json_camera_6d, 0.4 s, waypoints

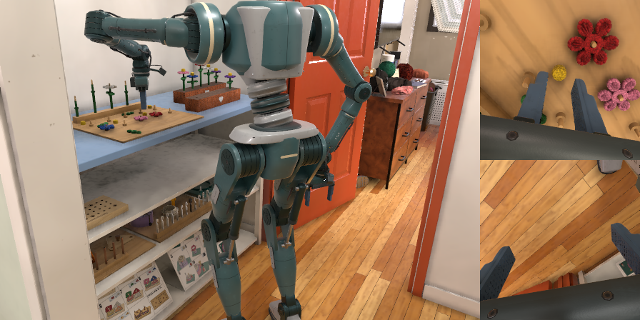R 344 177 1742, -1 93 36, -89 15 -43, 110. L -390 -221 1614, -1 93 36, 18 35 -92, 28. Base. Camera 1283, 1 -93 -36
{"right": {"position": [0.344, 0.177, 1.742], "rotation": [0.452, 0.327, -0.830, -0.892, 0.153, -0.425], "gripper": 0.110}, "left": {"position": [-0.390, -0.221, 1.614], "rotation": [0.984, -0.051, 0.170, 0.178, 0.355, -0.918], "gripper": 0.028}, "base": [0.000, 0.000, 0.000]}

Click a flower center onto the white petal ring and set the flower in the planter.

{"right": {"position": [0.344, 0.177, 1.742], "rotation": [0.452, 0.327, -0.830, -0.892, 0.153, -0.425], "gripper": 0.110}, "left": {"position": [-0.390, -0.195, 1.625], "rotation": [0.984, -0.053, 0.170, 0.178, 0.356, -0.918], "gripper": 0.028}, "base": [0.000, 0.000, 0.000]}
